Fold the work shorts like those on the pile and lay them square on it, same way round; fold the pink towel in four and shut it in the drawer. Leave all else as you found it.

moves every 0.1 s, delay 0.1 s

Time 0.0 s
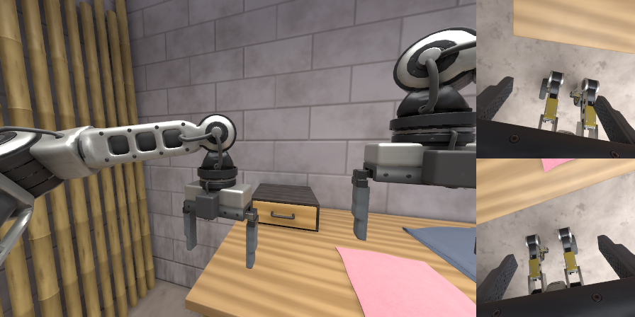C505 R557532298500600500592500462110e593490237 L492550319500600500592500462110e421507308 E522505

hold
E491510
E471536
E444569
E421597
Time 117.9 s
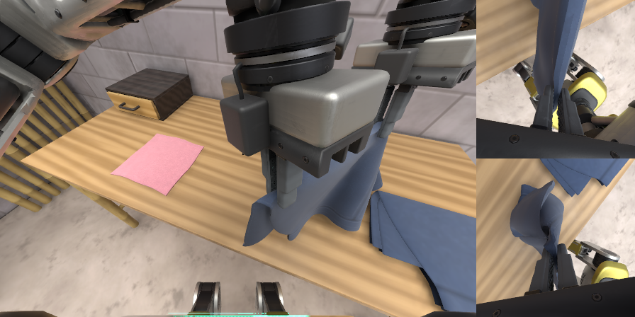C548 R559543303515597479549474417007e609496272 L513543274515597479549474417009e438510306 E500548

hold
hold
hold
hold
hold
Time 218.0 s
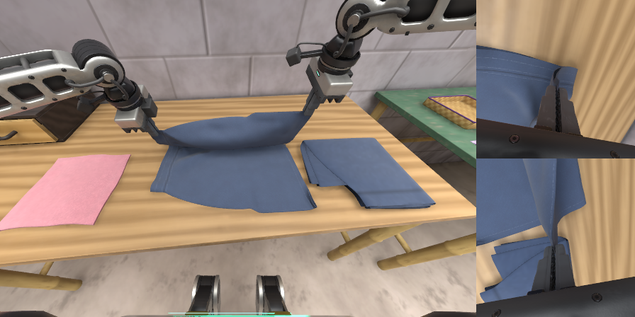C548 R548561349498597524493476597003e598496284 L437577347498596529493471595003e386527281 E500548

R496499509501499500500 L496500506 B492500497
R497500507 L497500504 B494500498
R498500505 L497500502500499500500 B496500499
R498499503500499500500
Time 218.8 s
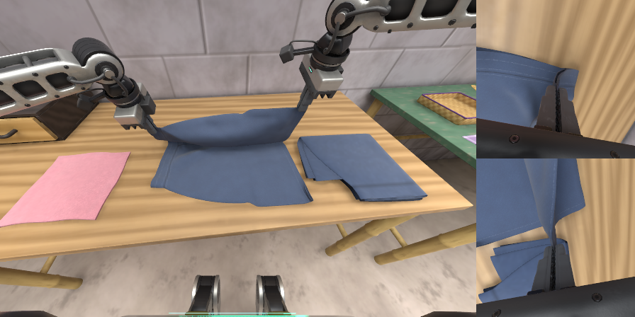C548 R546561354497597524491476597003e595497287 L435578350498596529491471595003e387527282 E500548

hold
R500500500
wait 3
R501506491501500500500 L500503496502500500500
R502512482502500500500 L501507491503500500500
R502515477502500500500 L501509488504500501500
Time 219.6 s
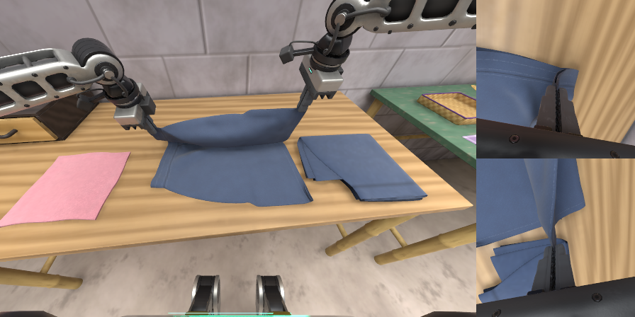C548 R546562352498597525491475596003e596497287 L435578350498595530491470595003e386528281 E500548

R502515478502500500500 L501508489504500501500
R502516478502500500500 L500509490504500501500
R502516478502500501500 L500509489504500501500
R502516478502500501500 L501508489504499500500
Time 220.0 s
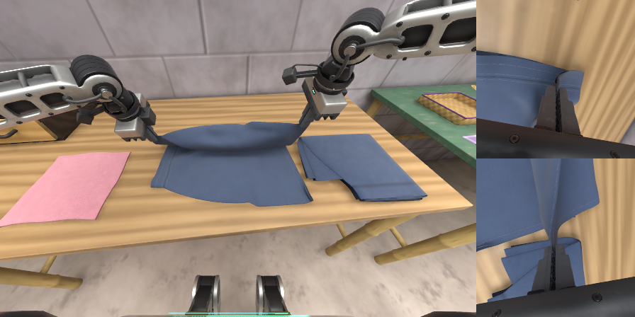C548 R547568343497596528491472596003e602498282 L435582345497593535492464593003e383529277 E500548

R502516479502500500500 L501508489504499500500
R502517479502500500500e513513494 L501508488504500501500
R503518478e515521495 L501508488504500501500
R503519478501500500500e515522495 L501508488504500500500
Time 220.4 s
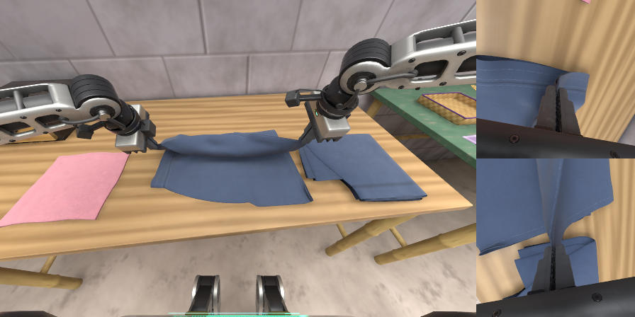C548 R548575334497595531491469594003e607501279 L436585340496591541491459591003e381531274 E500548

R503519479e513521495 L501509488503500500500
R502518479501500500500e512520494 L501509488503500500500
R502518479501500500500e511518494 L502508489503500500500
R502516481501500500500e510516494 L501508489503500501500
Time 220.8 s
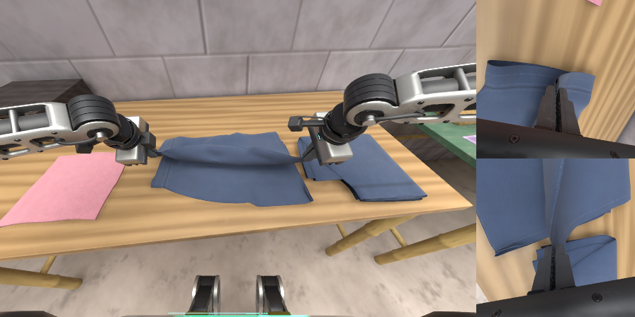C548 R549583325497594533491467594003e613511277 L436589335496589546491454588003e379533270 E500548

R502515482501500500500e509516494 L501508489504500501500
R502513484e507514495 L501507488504500500500
R501510485e507513495 L501506488503500500500
R501508486e504513496 L501506488503500501500
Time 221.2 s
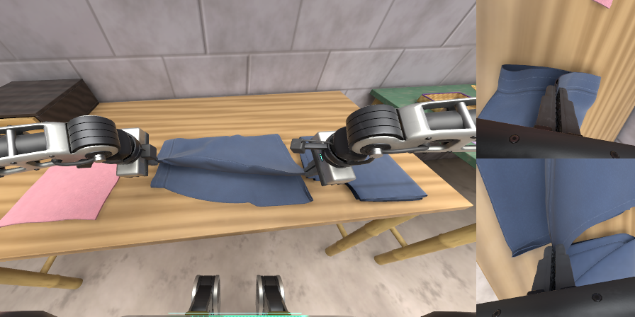C548 R549590317497594534491466594003e616518274 L437592330495586551492449586003e377534267 E500548

R501509486 L501507489503500501500
R501508488 L501506490503500500500
R501508490 L500506491503500500500
R501509491 L501507492
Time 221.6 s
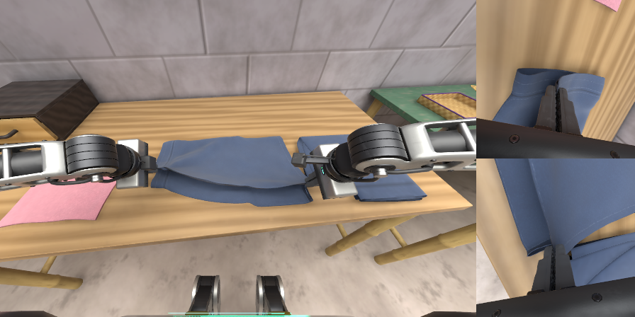C548 R550594311497594534491466594003e618522273 L437595325495584554492445583003e376536265 E500548

R501510492e502509498 L501508493501500500500
R501510493e503512497 L501508494
R501510494e501513498 L501508495501500500500
R500511495e502511499 L500509495
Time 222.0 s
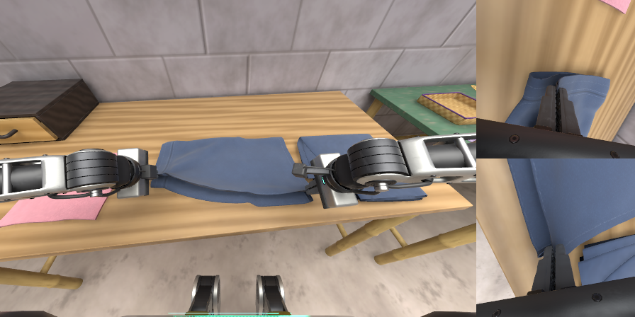C548 R550598308497594534491466594003e619525272 L437598322495583556492444582003e376537263 E500548

R500510496e501509500 L500510496
R500506498 L500506498
hold
hold
